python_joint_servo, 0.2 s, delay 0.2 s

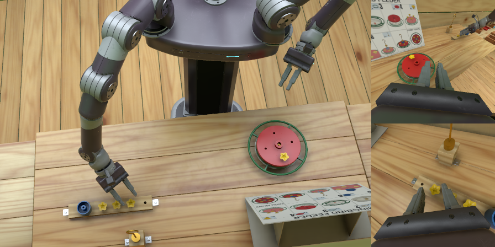R joints 25 81 26 52 85 41 32, 553 -253 64, 47 51 -72, 72 -69 -1, 43. L joints 117 50 42 115 50 43 -24, 154 265 227, 80 -40 -45, -46 -89 -1, 18. Torso joints 949. Base. Camera 945 13 1589, -41 -5 -91, -9 100 -2
right.servo_j([0.430, 1.413, 0.462, 0.903, 1.487, 0.718, 0.559])
right.gripper.move(0.043)
left.servo_j([2.042, 0.878, 0.730, 2.011, 0.879, 0.755, -0.421])
left.gripper.move(0.018)
torso.move(0.949)
base.move(0.000, 0.000, 0.000)

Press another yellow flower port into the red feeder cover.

right.servo_j([0.394, 1.501, 0.408, 0.833, 1.477, 0.708, 0.615])
